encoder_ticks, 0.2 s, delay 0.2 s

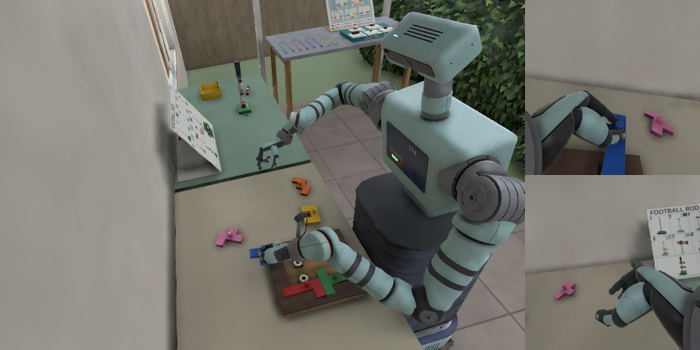R joints -8 70 4 130 55 -39 99, 449 -301 131, 33 69 -64, 90 -43 0, 20, tips 13 17 105, 13 62 105, 5 36 63. L joints 29 16 -26 110 28 -70 102, 544 20 85, 27 -75 -61, -93 -36 2, 4, tips 12 -26 104, 13 -48 105, 5 -37 54. Torso joints 203. Base. Camera 607 590 848, -12 -76 -64, -97 23 -10
1955,2849,2088,3529,2668,1602,3178,20,13,17,105,13,62,105,5,36,63,2380,2226,1755,3305,2366,1248,3211,4,12,-26,104,13,-48,105,5,-37,54,203,0,0,2048

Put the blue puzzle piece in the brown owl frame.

1959,2849,2085,3528,2668,1601,3179,20,13,16,104,13,62,105,5,36,62,2237,2185,1718,3438,2231,1175,3293,0,13,-35,102,15,-39,102,5,-37,53,203,0,0,2048
